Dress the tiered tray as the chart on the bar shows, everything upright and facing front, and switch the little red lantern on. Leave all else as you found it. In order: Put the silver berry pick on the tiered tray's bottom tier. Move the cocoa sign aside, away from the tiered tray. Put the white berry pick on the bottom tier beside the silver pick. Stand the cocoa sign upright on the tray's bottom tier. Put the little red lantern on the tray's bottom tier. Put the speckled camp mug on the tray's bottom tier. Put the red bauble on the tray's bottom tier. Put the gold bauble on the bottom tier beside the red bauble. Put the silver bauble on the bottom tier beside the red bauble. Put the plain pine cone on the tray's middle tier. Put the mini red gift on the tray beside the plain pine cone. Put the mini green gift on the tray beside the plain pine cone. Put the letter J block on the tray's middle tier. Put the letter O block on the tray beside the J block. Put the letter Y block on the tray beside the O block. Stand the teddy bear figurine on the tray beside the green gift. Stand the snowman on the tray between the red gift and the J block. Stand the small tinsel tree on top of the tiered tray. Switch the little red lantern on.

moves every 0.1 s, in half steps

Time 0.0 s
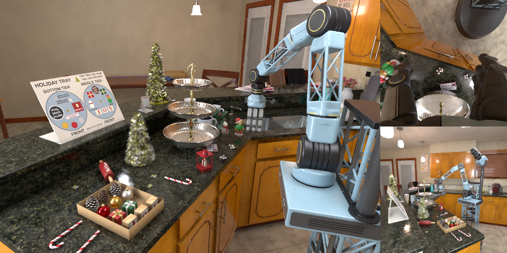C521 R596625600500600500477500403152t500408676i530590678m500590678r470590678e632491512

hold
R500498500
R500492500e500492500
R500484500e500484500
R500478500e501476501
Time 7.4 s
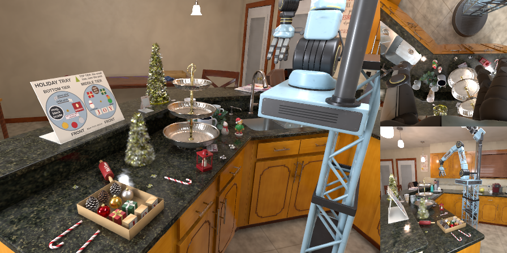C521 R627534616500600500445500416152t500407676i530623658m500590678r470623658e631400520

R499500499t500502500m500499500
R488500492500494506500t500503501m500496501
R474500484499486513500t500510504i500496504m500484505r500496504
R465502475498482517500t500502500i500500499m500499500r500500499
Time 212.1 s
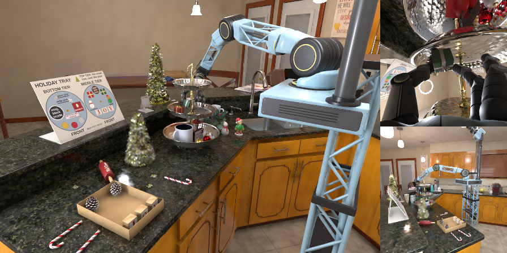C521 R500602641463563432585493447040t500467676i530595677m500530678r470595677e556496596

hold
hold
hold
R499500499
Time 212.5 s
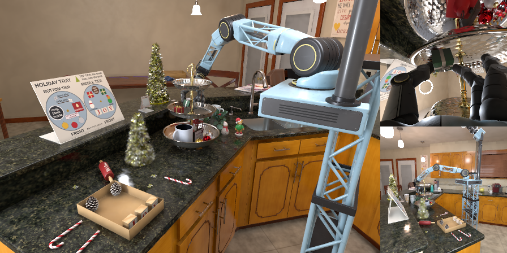C521 R499602641463564432585493447040t500467676i530595677m500530678r470595677e556496596

R497500497
hold
hold
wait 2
R500502500
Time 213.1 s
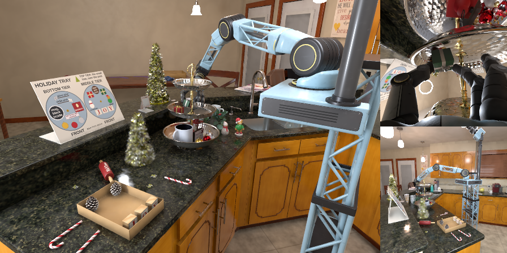C521 R499602641463563432585493447040t500467676i530595677m500530678r470595677e556496596

R500504500
R500506500
R500504500
R501504499
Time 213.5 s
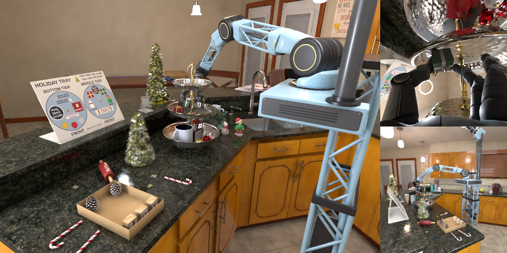C521 R499603641463563432585493447040t500467676i530595677m500530678r470595677e556496596

R501504499
R500506500
R500506500
R500506500
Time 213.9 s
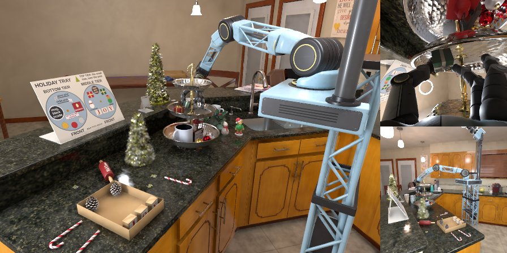C521 R499604641463563432585493447040t500467676i530595677m500530678r470595677e556497596

R500504500
R500504500
R500498500
hold
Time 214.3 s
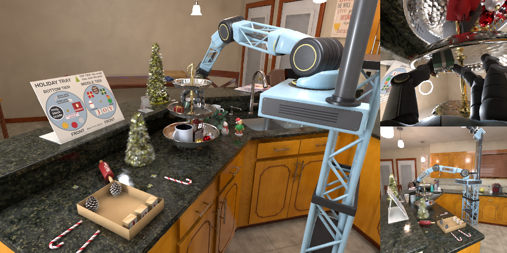C521 R499605641463563432585493447040t500467676i530595677m500530678r470595677e556498596

hold
hold
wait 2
Rt500504499m500494499
Rt500501500m500499500
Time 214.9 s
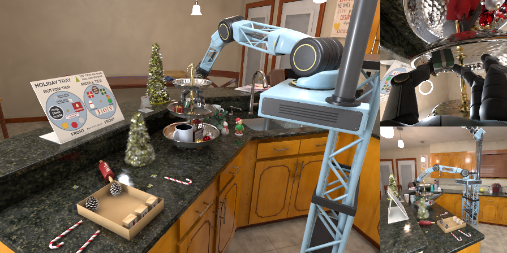C521 R499605641463563432585493447040t500467676i530595677m500530678r470595677e556497596

Rt500499500m500501500
Rt500499500
Rt500499500m500500499
Rt500498500m500501500
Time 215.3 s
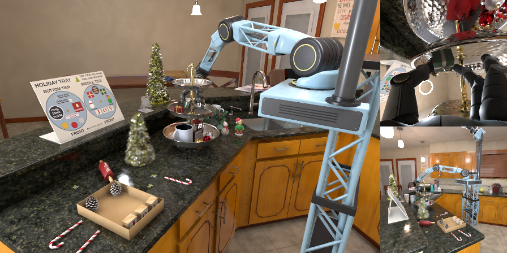C521 R499605641463563432585493447043t500466676i530595677m500532678r470595677e556497596

Rt500495500i500502499m500505500r500502499
Rt500491499i500516491m500509500r500516492
Rt500493500i500517491m500507500r500520488
Ri500516490r500520486
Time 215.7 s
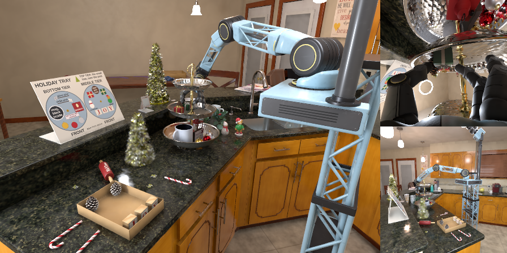C521 R499605641463563432585493447057t500459676i530607670m500539678r470609669e556497596

Ri500515489r500511491
Ri500513490r500510492
Ri500510492
Rr500506495
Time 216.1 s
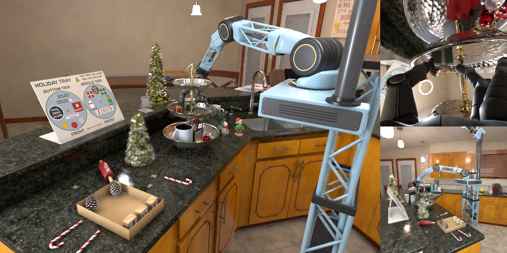C521 R499605641463563432585493447059t500457676i530623659m500540678r470617664e556497596

Rr500505496
Ri500501499r500505496
hold
Rr500505495
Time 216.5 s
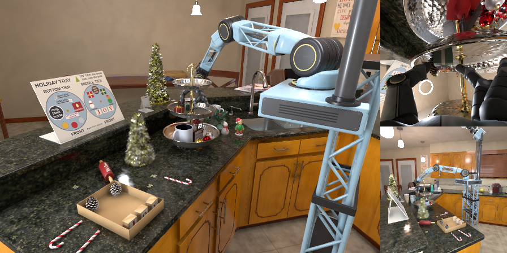C521 R499605641463563432585493447059t500457676i530624657m500540678r470621660e556497596

hold
R501500501
Rr500505496
hold
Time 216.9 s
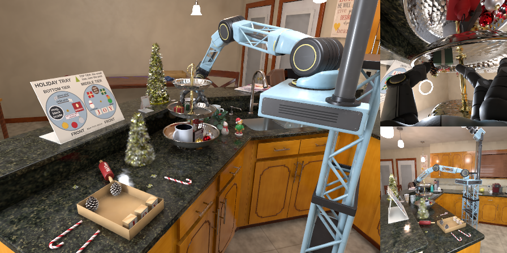C521 R499605641463564432585493447059t500457676i530624657m500540678r470620661e556498596

R501500499
Rr500501499
R501498501499500501500
R507488513493502507500
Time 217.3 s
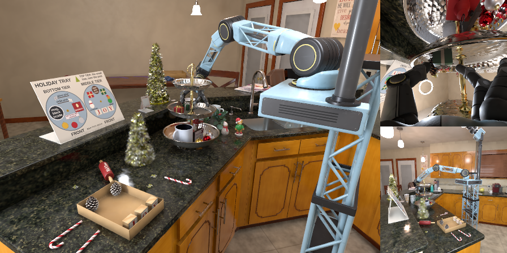C521 R499604641462563432585493447059t500457676i530624657m500540678r470625656e556498597

R516476526489502514500
R534466540490504513500
R546460544496504510500
R558462541500504503500
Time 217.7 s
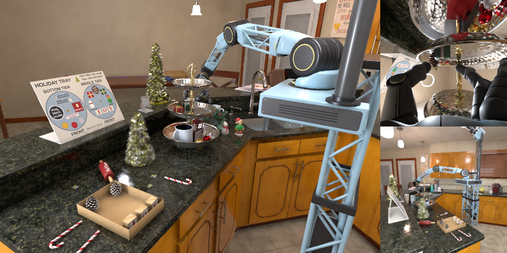C521 R504599648457557430584497446059t500457676i530624657m500540678r470625657e564501601

R567466539506504497500t500502500m500499500
R583474540508502491500m500497500r500499501
R597484540510500490500t500506499i500495504m500492499r500496504
R611500531507498490500t500503500i500501500m500498500r500499500
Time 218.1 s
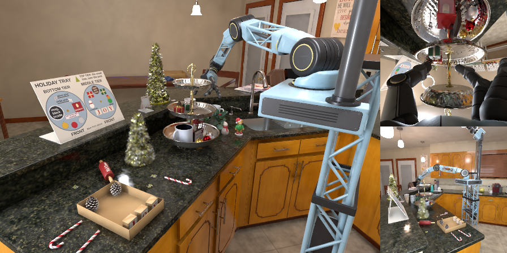C521 R522593657458562434583496444054t500459676i530624658m500537678r470624657e570496603

R615508521505498491500i500501499m500499500
R619516503503498494500t500505499i500499501m500495499r500500499e543480513
R616520486499496499500t500503500i500501499m500497500r500504496e543482510
R610524466494496500500t500505500m500496501e540482507
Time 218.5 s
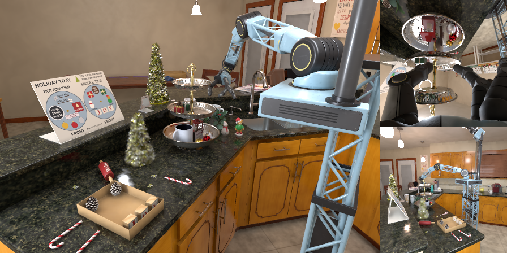C521 R546596658460564434583495445046t500464675i530623658m500533677r470618663e579492605

R599524451493498502500t500503500i500501500m500498500r500506495
R586524433490498504500t500501500i500501499m500500501r500506495
R577522416490500507500t500503500m500498500
R561522401489502509500t500502500i500500501m500497500
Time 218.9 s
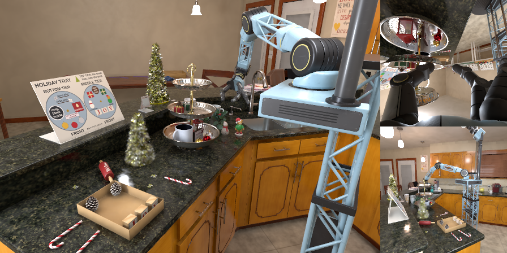C521 R565601645458559431583495445042t500466676i530624657m500532678r470624658e586486606

R547522387490502510500t500505499i500496504m500492498r500498501
R525522375490504510500t500502500i500500501m500499500r500501499
R509520368492504512500t500503500m500497500r500500499
R492518366495506509500t500500501m500503501r500502498
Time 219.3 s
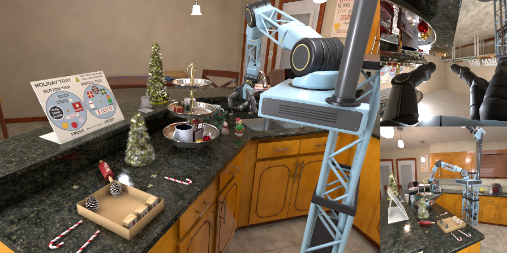C521 R571605621451551429581499442035t500469675i530623659m500527678r470624658e588477603

R478520366497506509500i500502498
R463520368500506506500
R453520370503504503500m500501500
R446518374506504500500
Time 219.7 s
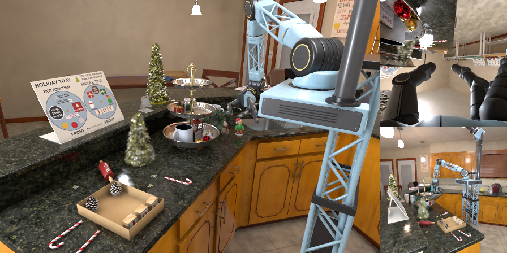C521 R565609594444548432578503438037t500469676i530625657m500529678r470625657e585470600

R439518376507502498500
R433518379510502496500
R428520382510500493500
R428518384510498490500
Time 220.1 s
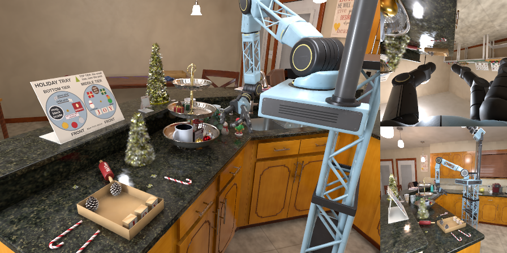C521 R554613572444552436577505437037t500469676i530625657m500529678r470625657e576464594

R425518384510496490500
R422516387508494488500
R422514387508494488500
R421512389508494488500
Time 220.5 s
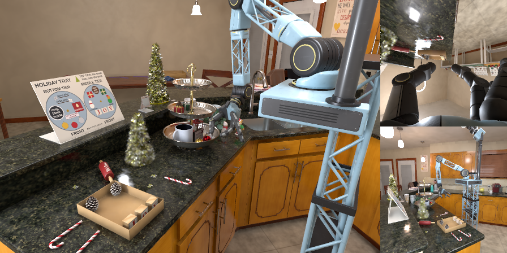C521 R536618545451561438580503440037t500469676i530625657m500529678r470625657e562460585

R419512387507494490500
R418510392505494491500
R418510392505494491500
R417508393504496493500
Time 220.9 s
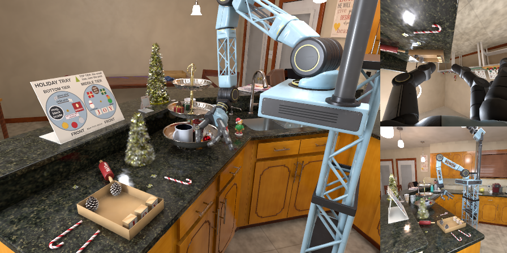C521 R520620522458566438583500443037t500469676i530625657m500529678r470625657e547459573

R417508390503498494500
R417508390504498496500
R418508392
R415510392503498497500
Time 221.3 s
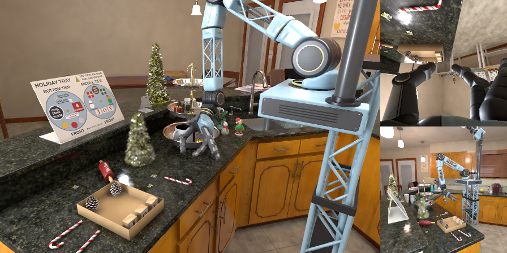C521 R503622500462569439584498445037t500469676i530625657m500529678r470625657e533460560

R417514393
R415518395503500500500
R417524396
R415530397
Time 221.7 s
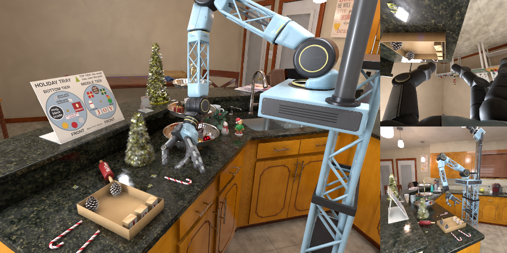C521 R485626478463571439584497446037t500469676i530625657m500529678r470625657e519465545

R415536400503502500500e439544422
R416544403e440550421
R420552404e443558421
R427558411e447564425
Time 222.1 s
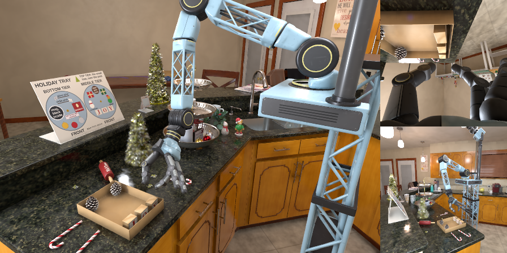C521 R470634459464571440584497446037t500469676i530625657m500529678r470625657e507476530

R434558421503500503500e454564429
R452552440
R469542460501502501500
R484522482
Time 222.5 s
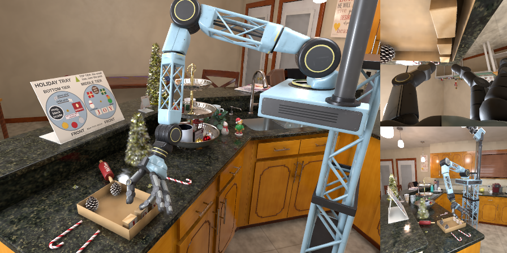C521 R458646443463572441584498446037t500469676i530625657m500529678r470625657e499487519

hold
hold
hold
R500500500
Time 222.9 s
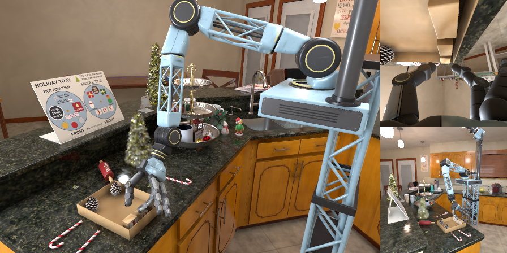C521 R457647442463572441584499445037t500469676i530625657m500529678r470625657e499488517

hold
hold
hold
hold
R496514490
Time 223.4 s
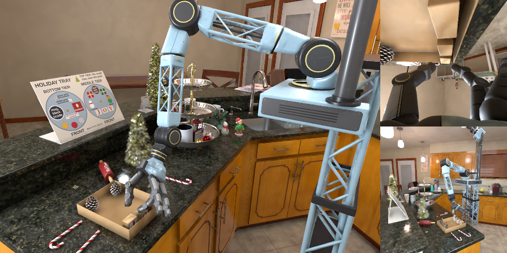C521 R457647442463572441584499445037t500469676i530625657m500529678r470625657e499488517

R491528480
R491534478
R495526482
R500518486
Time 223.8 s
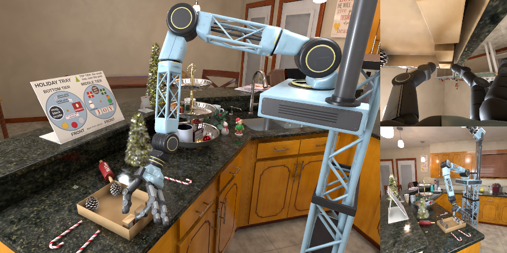C521 R455653439463572441584499445037t500469676i530625657m500529678r470625657e497494514

R501512490501500499500
R500508494
R500508497500500500500
Rt500504500m500500502
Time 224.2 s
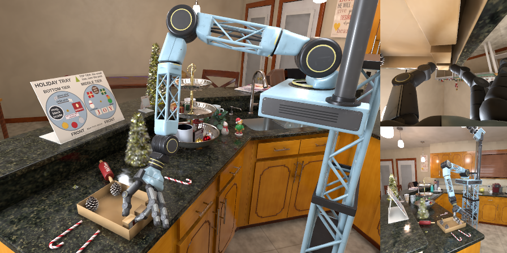C521 R456654437463572441584498446034t500469676i530625657m500526676r470625657e496495513

Rt500506500m500499502
Rm500499502
Rt500506500m500498502
Rt500502499m500500501
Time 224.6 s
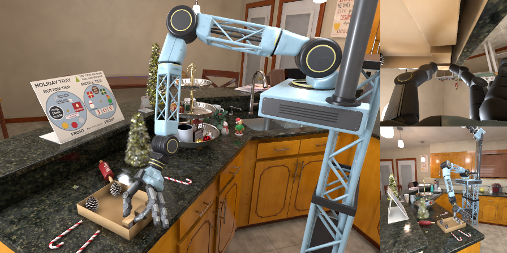C521 R456654437463572441584498446027t500473676i530625657m500524677r470625657e496495513

Rt500505498i500496503m500495499r500497503
Rt500508497i500493506m500491497r500493506
Rt500509497i500492506m500489497r500493506
R499504501t500509497i500492506m500489497r500492506
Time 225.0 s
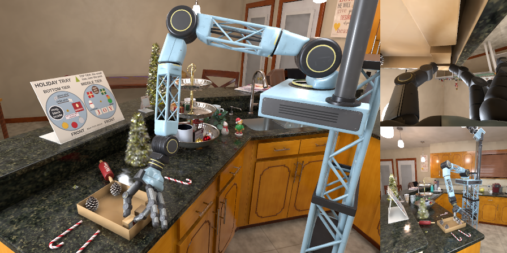C521 R456654437463572441584498446025t500474676i530619662m500523677r470619661e496496513

R496504502i500492506r500492506
R492504506i500492505r500492506
R486502509i500492505r500492505
R482502513i500492505r500492505
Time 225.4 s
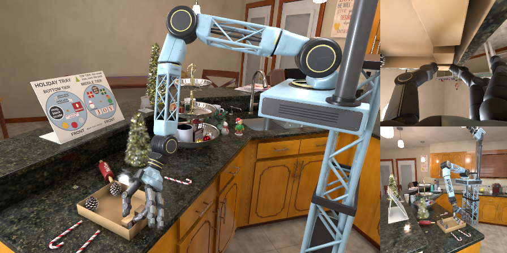C521 R454654438463572441584498446025t500475675i530609668m500523677r470610668e496496514

R483502512i500492504r500492505
R487502507t500504499i500498501m500494498r500498501
Rt500499500i500504497m500499500r500505497
Rm500501500
